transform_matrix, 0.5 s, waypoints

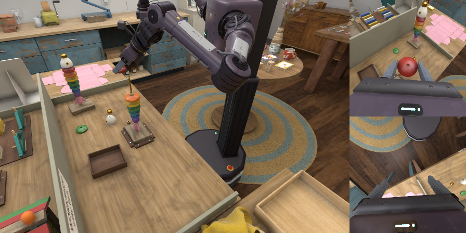R 460 -219 308, 1 0 -100, -1 100 0, 110. L 567 254 301, 67 -24 -71, -34 -94 0, 55. Camera 433 1018 626, -10 -78 -61, -99 12 0
right matrix: -1.000 -0.006 0.006 0.460 -0.006 1.000 -0.005 -0.219 -0.006 -0.005 -1.000 0.308; gripper: 0.110
left matrix: 0.664 -0.339 0.667 0.567 -0.238 -0.941 -0.241 0.254 0.709 0.001 -0.705 0.301; gripper: 0.055

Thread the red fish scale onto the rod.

right matrix: -1.000 -0.005 0.005 0.460 -0.005 1.000 -0.006 -0.219 -0.005 -0.006 -1.000 0.308
left matrix: 0.666 -0.339 0.664 0.524 -0.238 -0.941 -0.242 0.334 0.707 0.003 -0.708 0.325; gripper: 0.047
